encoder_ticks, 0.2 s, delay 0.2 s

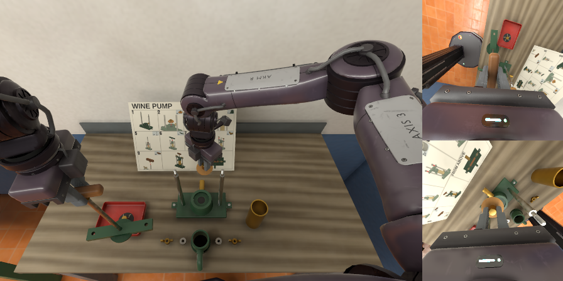R joints 96 17 -112 87 -71 7 35, 498 -57 214, 0 0 -100, -82 -57 1, 17. L joints 149 50 -126 135 -74 33 77, 347 200 412, 0 0 -100, 100 -2 0, 19. Torso joints 790. Base. Head -10 50. Camera 134 -12 776, 63 -12 -77, -18 -98 0
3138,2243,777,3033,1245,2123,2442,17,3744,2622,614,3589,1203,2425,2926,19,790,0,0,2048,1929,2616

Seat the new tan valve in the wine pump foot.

3061,2208,749,3069,1301,2038,2511,14,3744,2620,615,3586,1203,2427,2925,0,791,0,0,2048,1929,2616
